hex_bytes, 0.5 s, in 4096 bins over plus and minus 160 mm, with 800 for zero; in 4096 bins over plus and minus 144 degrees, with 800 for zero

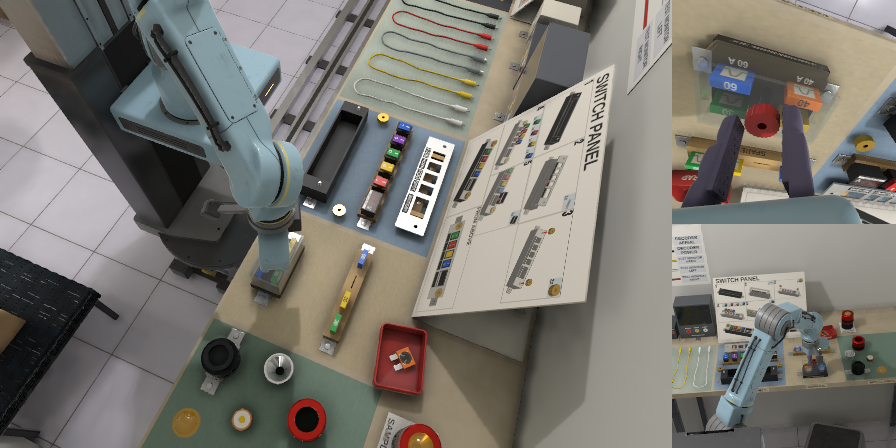R -71 643 316, -1 100 0, -12 0 99, 33. Camera 715, 4 88 48, 100 -4 0

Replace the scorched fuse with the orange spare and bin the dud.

8AA7A48008018044B78AC
